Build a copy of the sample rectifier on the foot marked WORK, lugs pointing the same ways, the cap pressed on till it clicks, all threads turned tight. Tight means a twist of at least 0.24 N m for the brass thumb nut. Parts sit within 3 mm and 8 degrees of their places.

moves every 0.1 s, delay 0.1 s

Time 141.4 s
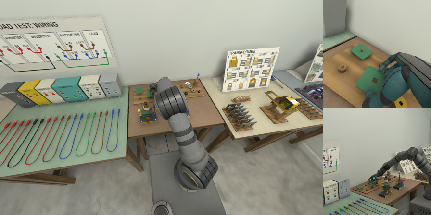C551 R479638397462592492481501598032t513509593i513570593m505538553e508557308 E490552

hold
hold
hold
hold
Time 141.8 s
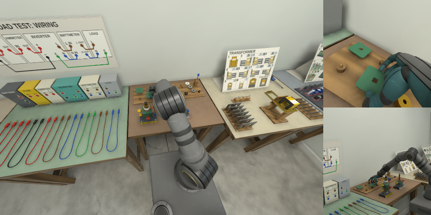C551 R479639398462592494484500599032t513509593i513570593m505538553e508557308 E490552

R501504501
R501508501
R501512501
R500512500
R501509500
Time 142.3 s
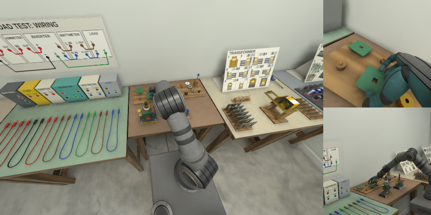C551 R479642398462592494483500599032t513509593i513570593m505538553e508558309 E490552

hold
hold
hold
hold
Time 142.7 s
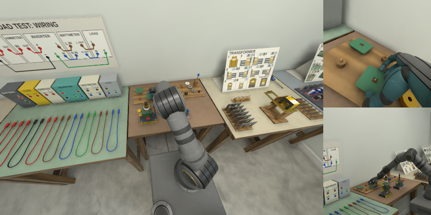C551 R479644398462592494483500599032t513509593i513570593m505538553e508559310 E490552

Rt500503500i500497500
Rt499500500i500499500
Rt502499501i500501501
Rt501498502i500502502
Rt500497504i500503504
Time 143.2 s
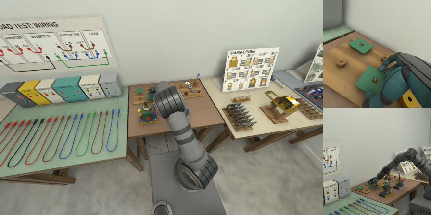C551 R479644398462592494483500599033t514508594i513570594m505538553e508559310 E490552

R500500500t499497504i500503505
Ri500502503
hold
Rt500499500i500501500m500499503
Rm500499506
Rm500498506
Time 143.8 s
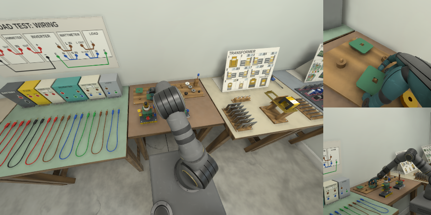C551 R479644398462592494483500599038t513505598i513574598m505537554e508559310 E490552

Ri500501500m500500505
R501494500t499499500m500500504
R501483500
R501475500
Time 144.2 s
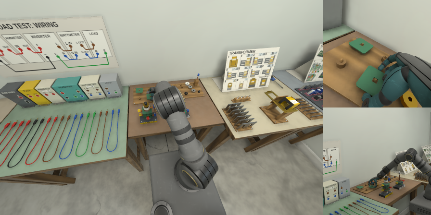C551 R479643398462592494483500599039t513504597i513575598m505536561e508558309 E490552

R500471500
R500476500
R500485500
hold
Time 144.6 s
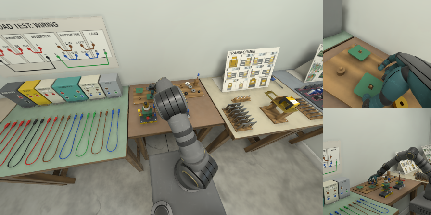C551 R479635398462592494483500599039t513504597i513575598m505536562e509555306 E490552

hold
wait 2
Rt500499501i499502502
Rt501495505i500507506
Rt503489506i500508506
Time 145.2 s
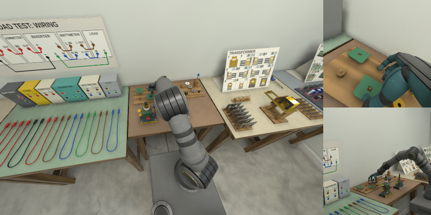C551 R479634398462592494483500599042t513502599i512578600m505536562e509555306 E490552

Rt501489505i501509504
Rt500491502i501504502
Rt498496500i500505500
hold
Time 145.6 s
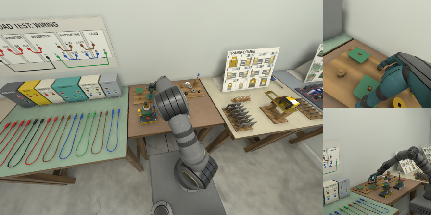C551 R479634398462592494483500599059t514490604i513587604m505536562e509555306 E490552

Rt499499500
R503499499t500502501i500498501
R511496494
R521492486
R533483478
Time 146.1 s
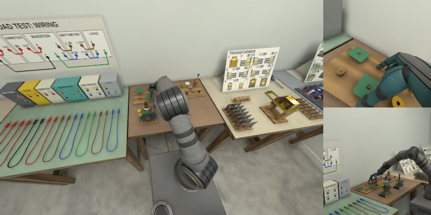C551 R482633396462592494484500599057t513492604i513587604m505536562e511554305 E490552

R540476471e524475472
R545469468
R545465467
R547464468
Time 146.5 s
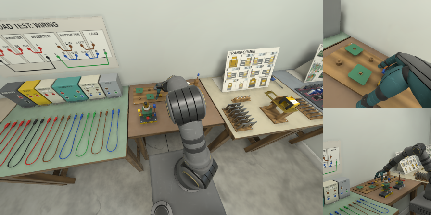C551 R495624386461592494484499599057t513492604i513587605m505536562e520545295 E490552

R549466468
R551469468
R553473468
R555479467
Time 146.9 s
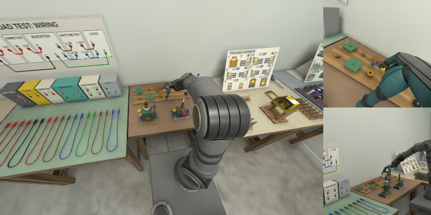C551 R511613376461592495484499599057t513492604i513587605m505536562e535540282 E490552

R556486467
R557496466
R556505466
R548518465e524506473
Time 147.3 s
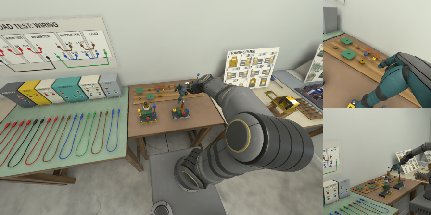C551 R529611365461592494484499599057t513492604i513587605m505536562e547540270 E490552

R537527466e520507478
R519531472e515506485
R505528480e509504491
R498519489e505502497
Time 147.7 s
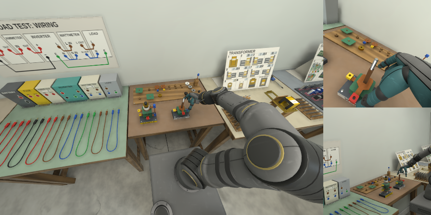C551 R538620355461592494484499599057t513492604i513587605m505536562e553542264 E490552

hold
hold
hold
hold
R494506504499502500500
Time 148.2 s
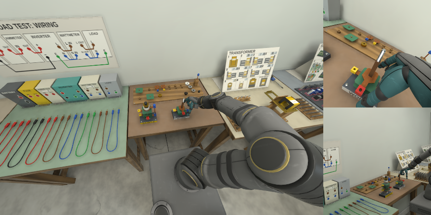C551 R538622354461592494483500599057t513492604i513587605m505536562e553542263 E490552

R489512507499504500500
R489520508
R493523505500503499500
R497518503
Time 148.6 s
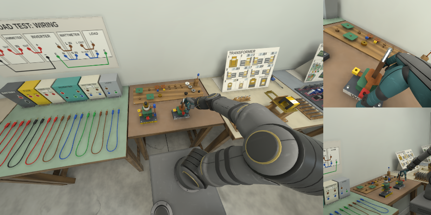C551 R535627355461592494487500599057t513492604i513587605m505536562e553541268 E490552

R499510501
hold
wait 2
Rt500507501i500493501
hold
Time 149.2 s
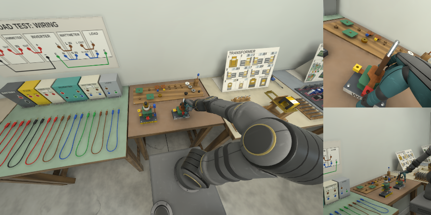C551 R534630356462592495488500599056t513492604i513587605m505536562e553541269 E490552

hold
Rt500499500i500498500
Rt500504501i500496501
Rt500510501i500490501m500500498
Rt500515501i500487501m500500497
Rt500513501
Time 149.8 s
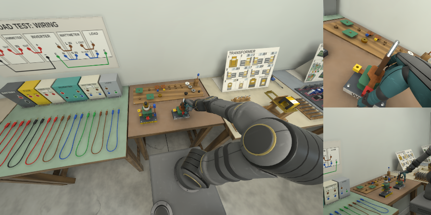C551 R534630356462592495488500599046t513499605i513579606m505536561e553541269 E490552

Rt500513501i500487501m500500497
Ri501487501m500500497
hold
Rm500500497
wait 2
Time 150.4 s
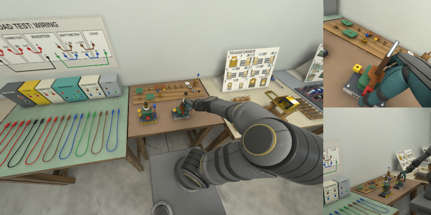C551 R534630356462592495488500599045t513499605i513579606m505536555e553541269 E490552

Rt501513501m500500498
hold
R500499501
R500497501
R500497501500500501500m500501499
hold
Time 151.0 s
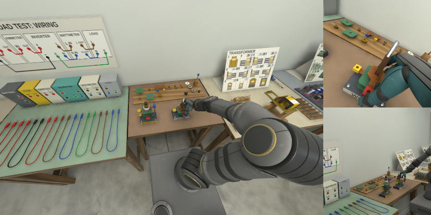C551 R534629356462592495488500599045t513499605i513579606m505537553e553541269 E490552

hold
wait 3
R500497500500498500500
R501494500500497500500
R501490500
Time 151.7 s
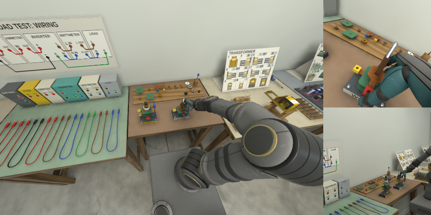C551 R534629356461592495487500599046t513499605i513579606m505537553e553541269 E490552

R501488501
R500487501
R500486501
R500485500
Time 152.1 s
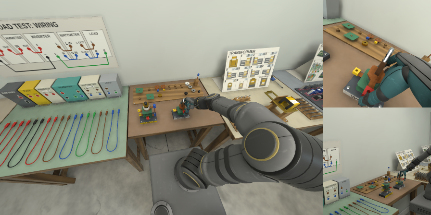C551 R534625356461592494485500599046t513499605i513579606m505537553e552541267 E490552

R500485500
R500485500
R500486501t502513501i500487501
R500486501
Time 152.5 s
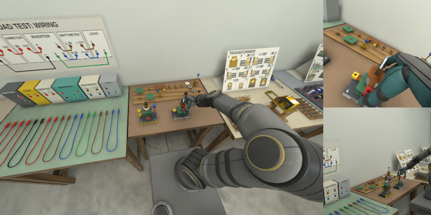C551 R534620355461592494485500599046t513500605i513579606m505537553e552542264 E490552

R501485501
R500485500
R500484500
R500481501
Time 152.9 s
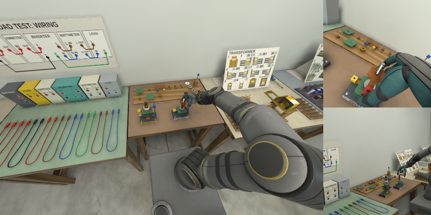C551 R534615355461592494485500599046t514499605i512579606m505537553e552542261 E490552

R500477502
R498471506
R494467512
R487474529
